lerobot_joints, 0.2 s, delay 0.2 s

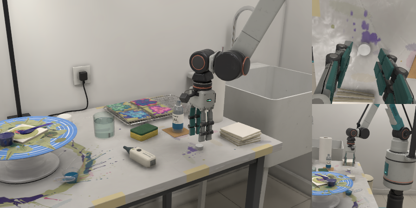R joints -23 36 153 0 90 -61, 510 200 65, 0 0 -100, 99 -10 0, 50. Torso joints 77. Camera -336 911 534, 80 -50 -32, -53 -85 0
{"j1.pos": -22.6, "j2.pos": 36.0, "j3.pos": 153.3, "j4.pos": 0.0, "j5.pos": 90.0, "j6.pos": -61.5, "grip.pos": 41, "t1.pos": 77.4}

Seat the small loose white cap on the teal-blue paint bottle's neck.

{"j1.pos": -22.6, "j2.pos": 40.1, "j3.pos": 157.2, "j4.pos": 0.0, "j5.pos": 90.1, "j6.pos": -61.4, "grip.pos": 35, "t1.pos": 77.3}
